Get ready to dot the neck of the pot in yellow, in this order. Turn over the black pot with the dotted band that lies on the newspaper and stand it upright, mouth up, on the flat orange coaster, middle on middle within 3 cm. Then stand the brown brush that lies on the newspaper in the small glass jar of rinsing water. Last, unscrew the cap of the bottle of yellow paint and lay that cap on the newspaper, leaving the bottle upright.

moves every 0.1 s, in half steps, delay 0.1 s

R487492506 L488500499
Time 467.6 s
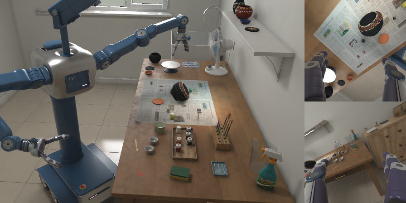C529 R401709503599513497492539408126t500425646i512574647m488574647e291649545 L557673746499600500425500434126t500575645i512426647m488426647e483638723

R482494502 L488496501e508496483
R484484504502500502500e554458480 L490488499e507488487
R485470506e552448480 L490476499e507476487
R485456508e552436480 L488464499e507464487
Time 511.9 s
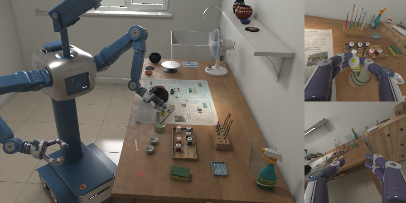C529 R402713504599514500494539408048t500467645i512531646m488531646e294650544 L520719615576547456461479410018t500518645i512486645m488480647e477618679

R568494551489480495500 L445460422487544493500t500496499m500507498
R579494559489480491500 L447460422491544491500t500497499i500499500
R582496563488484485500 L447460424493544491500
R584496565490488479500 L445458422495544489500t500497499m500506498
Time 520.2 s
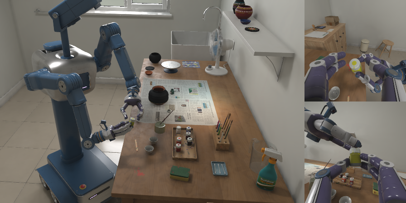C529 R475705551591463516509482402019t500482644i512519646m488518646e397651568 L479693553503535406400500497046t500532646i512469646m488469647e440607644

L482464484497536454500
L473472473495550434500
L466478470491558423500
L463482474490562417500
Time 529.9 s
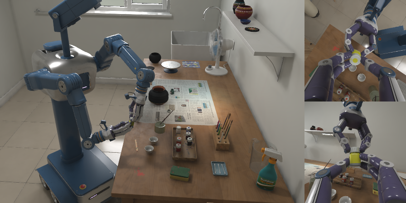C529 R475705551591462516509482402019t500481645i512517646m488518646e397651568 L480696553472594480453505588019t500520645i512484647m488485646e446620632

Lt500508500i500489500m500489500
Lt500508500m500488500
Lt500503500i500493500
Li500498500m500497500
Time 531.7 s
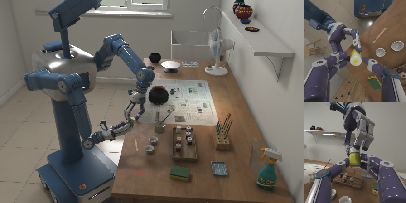C529 R475705551591463516509482402019t500481645i512517645m488517646e397651568 L480696553473594480584533542038t500528645i512473647m488473647e446620632

L494498505469604477500
L494498505471602477500
L494498503469604477500
L494498503469602477500
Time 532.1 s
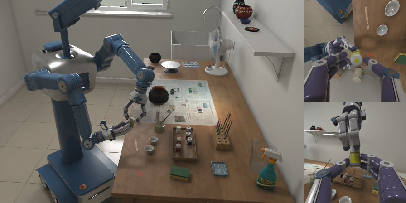C529 R475705551591463516509482402019t500481645i512517645m488517646e397651568 L480696553473594480594522474038t500528645i512473647m488473647e446620632

L496498504471602477500
L494498505471604477500
L494498505469606477500
L494498505469606477500
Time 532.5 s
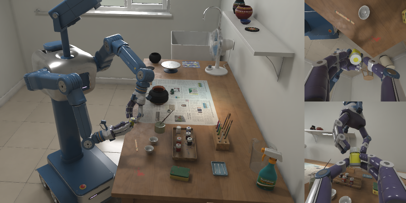C529 R475705551591463516509482402019t500481645i512517645m488517646e397651568 L480696553473594480551497414038t500528645i512473647m488473647e446620632

L494498505469604477500
L494498505469602479500
L494498505469604477500
L496498504469604477500
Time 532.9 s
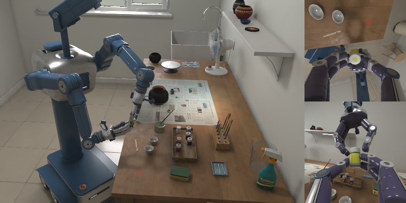C529 R475705551591463516509482402019t500481645i512517645m488517646e397651568 L480696553473594480466471411038t500528645i512473647m488473647e446620632

L494498505471602477500
L494498505471602477500
L494498505471602479500
L494498505469606479500
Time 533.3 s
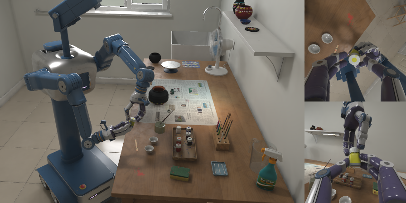C529 R475705551591463516509482402019t500481645i512517645m488517646e397651568 L480696553473594480411468467038t500528645i512473647m488473647e446620632

L494498505469602479500
L496498504469600477500
L494498505478572484500
L494498505491532493500
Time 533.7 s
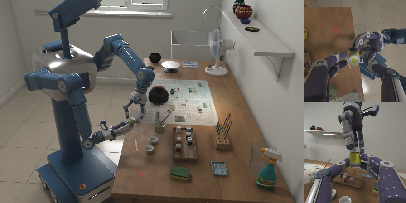C529 R475705551591463516509482402019t500481645i512517645m488517646e397651568 L480696553473594480411483542038t500528645i512473647m488473647e446620632

hold
hold
Lt500498500i500503500m500502500
Lt500495500i500505500m500505500
Lt500495500i500505500
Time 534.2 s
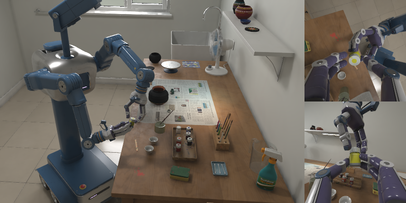C529 R475705551591463516509482402019t500481645i512517645m488517646e397651568 L480696553473594480414485548037t500528645i512473647m488473647e446620632

Lt500495500i500505500m500505500
Lt500495500i500505500m500505500
Lt500495500i500505500m500505500
Lt500495500i500506500m500505500
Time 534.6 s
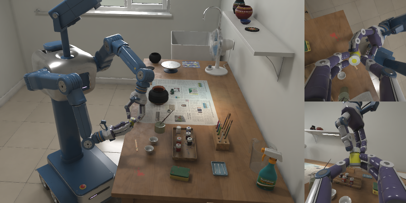C529 R475705551591463516509482402019t500481645i512517645m488517646e397651568 L480696553473594480413485548025t500521645i512480647m488479647e446620632

Lt500499500i500506500m500501500
Lt500492497i500506498m500506498
Lt500481492i500513494m500514495
Lt500478490i500515493m500516494
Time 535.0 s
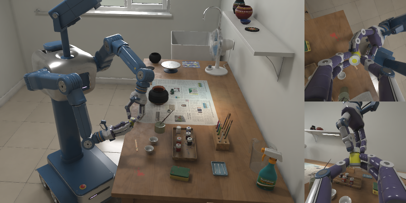C529 R475705551591463516509482402019t500481645i512517645m488517646e397651568 L480696553473594480413485548018t500518645i512483647m488482646e446620632

Li500516494m500517494
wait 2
Li500516494
Rt500526487i500479491m500478490
Lt500479490i500517493m500518493
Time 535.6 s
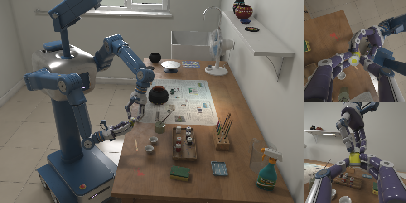C529 R475705551591463516509482402019t500481645i512517645m488517646e397651568 L480696553473594480413485548017t500517645i512484646m488482646e446620632

Lt500478490
hold
L494496505507470507500t500477489i500518492m500519492
L494496505520428516500
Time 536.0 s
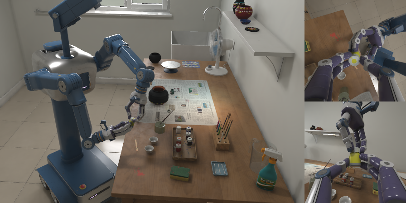C529 R475705551591463516509482402019t500481645i512517645m488517646e397651568 L480696553473594480413485548017t500517645i512484646m488482646e446620632

L494496505529404521500t500476489i500519492m500520492
L494498505529398523500t500474487i500520491m500522491
L494498505529396523500t500473485i500522490m500523490
L495496507529396523500
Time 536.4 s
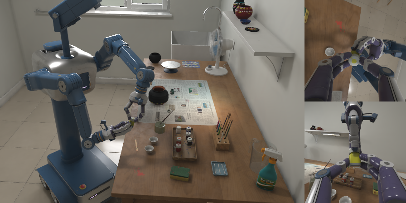C529 R475705551591463516509482402019t500481645i512517645m488517646e397651568 L480696553473594480406470485017t500517645i512484646m488482646e446620632

L495496507531398523500t500473486
L495496507531396523500
L494498505529398523500
L494496505529398523500
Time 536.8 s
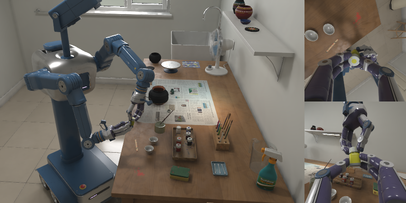C529 R475705551591463516510482402019t500481645i512517645m488517646e397651568 L480696553473594480450469419016t500517645i512484646m488482646e446620632

L495496507529398523500
L495496507529398521500
L493496505529398523500
L493496505529398523500
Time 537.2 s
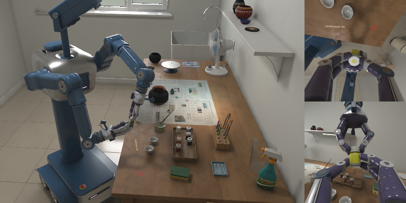C529 R475705551591462516510482402019t500481645i512517645m488518646e397651568 L480696553473594480525487404016t500517645i512484646m488482646e446620632

L494496505529398523500
L494496505531396523500
L494496505531396523500
L493496505529398523500
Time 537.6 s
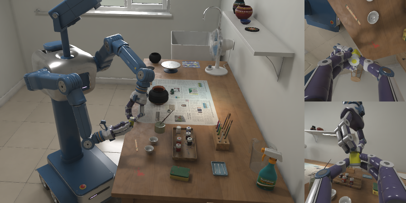C529 R475705551591462516509482402019t500481645i512517645m488517646e397651568 L480696553473594480585514449016t500517645i512484646m488482646e446620632

L493496505529400521500
L494496505529396523500
L494496505529398523500
L494496505529398523500
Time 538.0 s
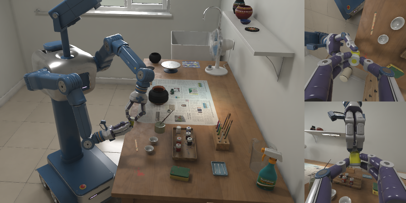C529 R475705550591462515509482402019t500481645i512517645m488517646e397651568 L480696553473594480592532525016t500517645i512484646m488482646e446620632

L494496503529398521500
L494496503529396523500
L494496505529396523500
Rt500527486i500479492m500479491 L494496505529398523500
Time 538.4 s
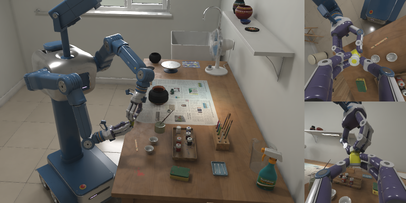C529 R475705550591462515509482402019t500481645i512518645m488517646e397651568 L480696553473594480542530586016t500517645i512484646m488482646e446620632

L494498505531396523500
L494498505531398523500
L494498505520430516500
L496496504509466507500
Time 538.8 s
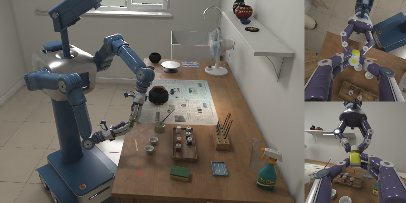C529 R475705551591463515509482402019t500482644i512518646m488518646e397651568 L480695553472594481460507591016t500517645i512484646m488482646e446620632

L496492504
L497492506
L497494506
L496496504
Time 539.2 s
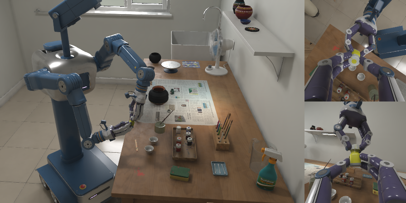C529 R475705551591463516509482402019t500482644i512518646m488518646e397651568 L480694553473594480453505588016t500517645i512484646m488482646e446619632

hold
hold
hold
hold
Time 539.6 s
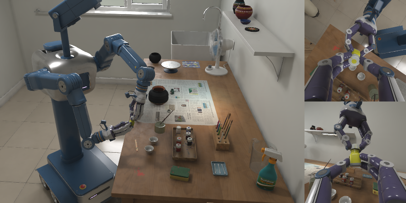C529 R475705551591463516509482402019t500482644i512518646m488518646e397651568 L480694553473594480453505588016t500517645i512484646m488482646e446619632

hold
hold
hold
hold
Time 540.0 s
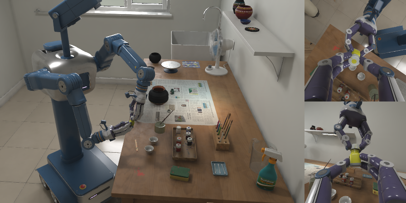C529 R475705551591463516509482402019t500482644i512518646m488518646e397651568 L480694553473594480453505588016t500517645i512484646m488482646e446619632

hold
hold
hold
hold
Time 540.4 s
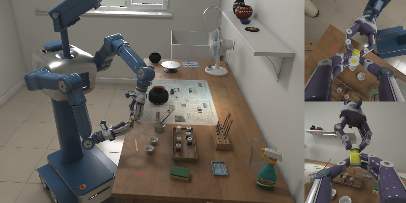C529 R475705551591463516509482402019t500482644i512518646m488518646e397651568 L480694553473594480453505588016t500517645i512484646m488482646e446619632

hold
hold
hold
hold
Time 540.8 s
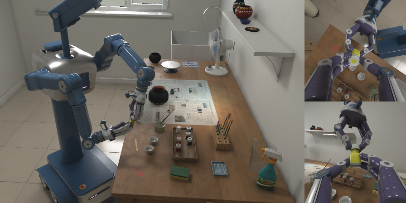C529 R475705551591463516509482402019t500482644i512518646m488518646e397651568 L480694553473594480453505588016t500517645i512484646m488482646e446619632

hold
hold
hold
hold
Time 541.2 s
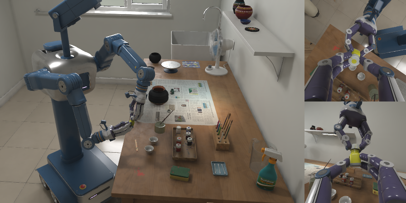C529 R475705551591463516509482402019t500482644i512518646m488518646e397651568 L480694553473594480453505588016t500517645i512484646m488482646e446619632

L495494507
L497488506i500521491m500524489
L503478510496498502500
L508470515493494509500
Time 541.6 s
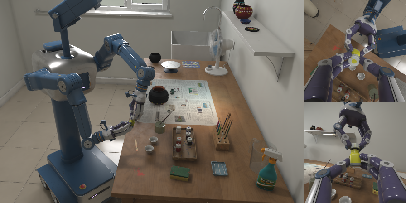C529 R475705551591463516509482402019t500482644i512518646m488518646e397651568 L480693553473594480453505588016t500517645i512484646m488482646e446619633

L515472524485484524500
L520478530474474539500
L526484531466464552500
L532484531460458559500
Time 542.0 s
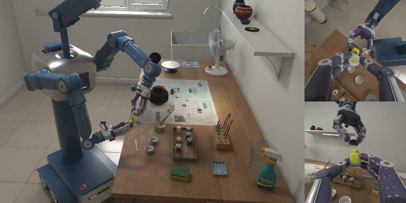C529 R475705551591463516509482402019t500482644i512518646m488518646e397651568 L484687557458583462439505579016t500517645i512484646m488482646e456615644

L538482532460452559500
L540478532462450557500
L542476531464448554500
L548474533464444554500
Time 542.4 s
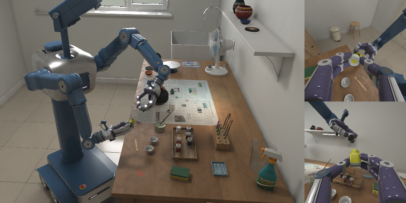C529 R475705551591463516509482402019t500482644i512518646m488518646e397651568 L491684562449550430418495557016t500517645i512484646m488482646e467615657

L552476536468442556500
L553480540472442556500
L551486540478440555500
L549492543484438556500
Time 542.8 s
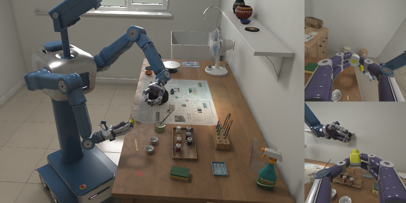C529 R475705551591463516509482402019t500482644i512518646m488518646e397651568 L503678568471513405408468524016t500517645i512484646m488482646e476618675

L541500546490440553500
L533506547494444551500
L525512545500448550500
L517518546505452548500
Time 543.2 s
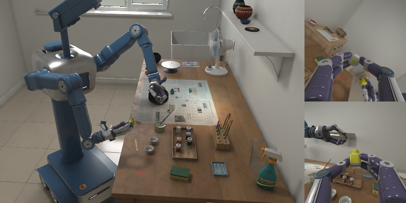C529 R475705551591463516509482402019t500482644i512518646m488518646e397651568 L513678576512501401426434491016t500517645i512484646m488482646e478619688

L510522549509454543500
L506522552511456541500
L506522554512456539500
L509522557512456537500
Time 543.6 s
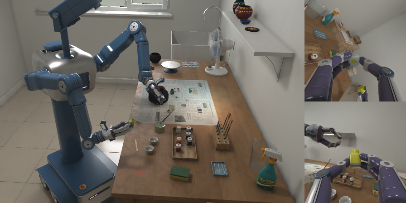C529 R475705551591462516509482402019t500482644i512518646m488518646e397651568 L517684586544517412463414465016t500517645i512484646m488482646e473614696

L513524565510456537500
L518526568508454535500
L523532574506452536500
L523538578504448538500
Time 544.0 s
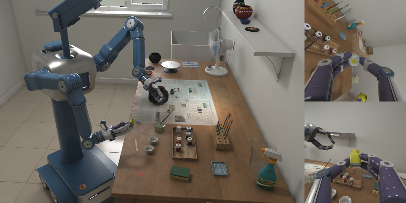C529 R475705551591462516509482402019t500482644i512518646m488518646e397651568 L519690597560535428496412454016t500517645i512484646m488482646e470612699

L523544582505448540500
L522552586503446540500
L516558587503448540500
L510562585505450540500
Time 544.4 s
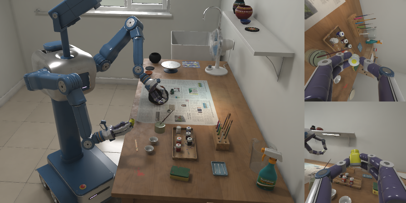C529 R475705551591463516509482402019t500482644i512518646m488518646e397651568 L524704615568559456544419460016t500517645i512484646m488482646e472615704

L501566582505452540500
L491570582505452542500
L483570576507456542500
L473572578509458543500
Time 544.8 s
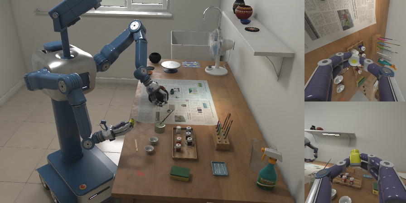C529 R475705551591463516509482402019t500482644i512518646m488518646e397651568 L522717629559577476573436475016t500517645i512484646m488482646e476620708

L462572575509460543500
L454568570509462543500
L443564567509464547500
L437560562507466547500
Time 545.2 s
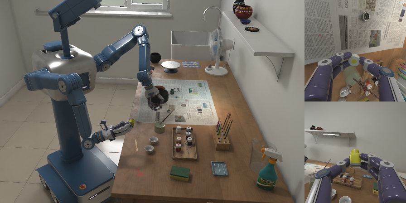C529 R475705551591463516509482402019t500482644i512518646m488518646e397651568 L512735644532595496595468500016t500517645i512484646m488482646e482632714

L434556556507470543500
L441552549507476540500
L458546537505484528500
L477536527504492514500
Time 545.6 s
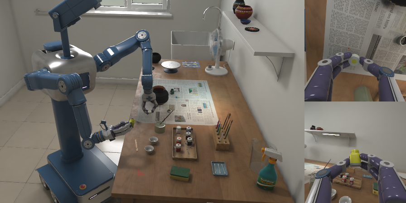C529 R475705551591463516509482402019t500482644i512518646m488518646e397651568 L500747651505600502598495517016t500517645i512484646m488482646e485639717

R496498502500500500500 L488522519
L494510517
L494502517
Lm500522491
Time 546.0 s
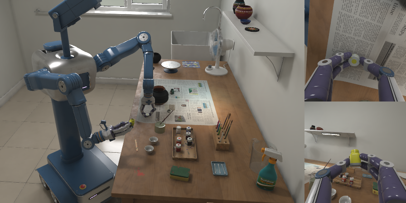C529 R475705551591463515509482402019t500482644i512518646m488518646e397651568 L498753652499600504598500520016t500517645i512484646m488482646e487640713

hold
R500498504
hold
Lt500482491i500513494m500514495
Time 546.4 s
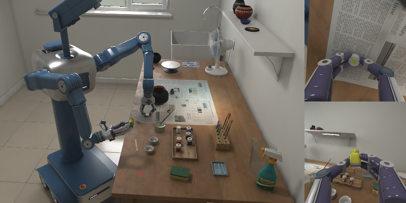C529 R475705551591463515509482402019t500482644i512518646m488518646e397651568 L498753652499600504598500520016t500517645i512484646m488482646e487640713

Lt500499498i500499499m500500499
Lt500512501i500488501m500490501
Lt500513501i500486501m500488501
Lt500514502i500486501m500487502
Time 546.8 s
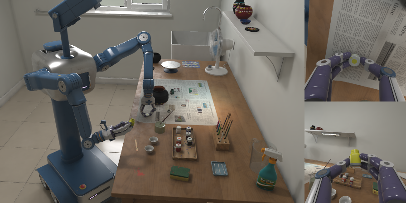C529 R475705551592463515509482402019t500482644i512518646m488518646e397651568 L498753652499600504598500520021t500520644i512481646m488481645e487640713

Lt500513501i500488500m500487501
Lm500488502
Lt500507501i500496500m500490501
Lt500504501i500500501m500495501
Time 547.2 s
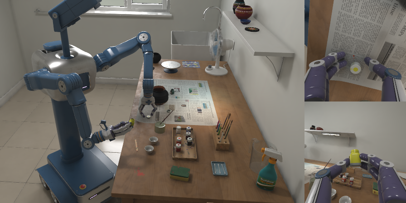C529 R475705551591463515509482402019t500482644i512518646m488518646e397651568 L498753652499600504598500520043t500530645i512468646m488472646e487640713

Lt500493499i500507499m500503500
Lt500484496i500513497m500511498
L496498515t500476493i500518496m500518496
L496488515t500482495m500515497
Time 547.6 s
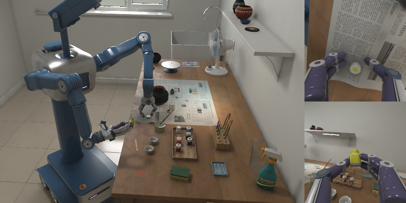C529 R475705551591463515509482402019t500482644i512518646m488518646e397651568 L498753652499600504598500520030t500522643i512475645m488476645e487640713

L500472514500502498500t500512504i500493503m500491503
L508454503497508490500m500486504
L523442489494514483500
L539438471489524471500
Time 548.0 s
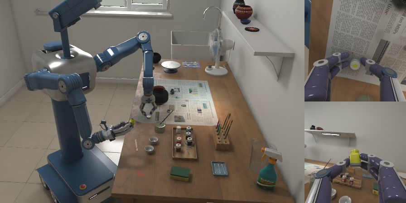C529 R475705551592463516509482402019t500482644i512518646m488518646e397651568 L499748651502600503598497518031t500524645i512475646m488476646e485640716

L549440456486534461500
L546436446483540458500
L540432441483544458500
L527430439485546459500
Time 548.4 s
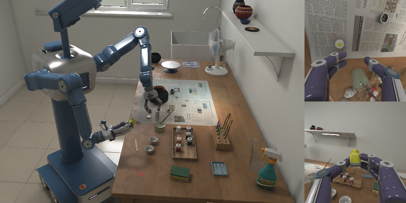C529 R475705551592463515509482402019t500482644i512518646m488518646e397651568 L510735639527596489596472497041t500530646i512472647m488471647e481630713

L519426433487552459500
L506426431491558459500
L494428428495566456500
L484436431503572453500
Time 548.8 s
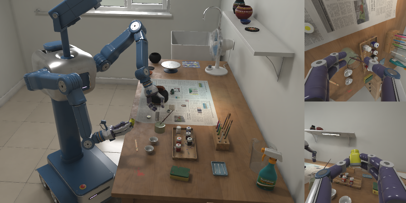C529 R475705551592463515509482402019t500482644i512518646m488518646e397651568 L515720623546583468576445467041t500530646i512471647m488471647e475618706

L477446438508572451500
L478456446512570450500
L482466452514568448500
L487470453516566444500
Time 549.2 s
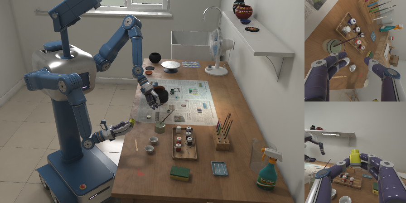C529 R475705551591463515509482402019t500482644i512518646m488518646e397651568 L511708607550568447527429435041t500530646i512471647m488471647e467608695

L490468449515564440500
L487462439513562434500
L480460432509562435500
L467458425505562437500
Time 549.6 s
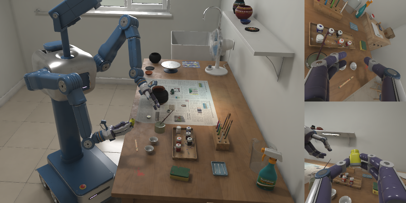C529 R475705551592463515509482402019t500482644i512518646m488518646e397651568 L509701594549553431464440428041t500530646i512471647m488471647e462604684

L455460425505562439500
L439464424506564443500
L425472426506564449500
L416482435507562455500
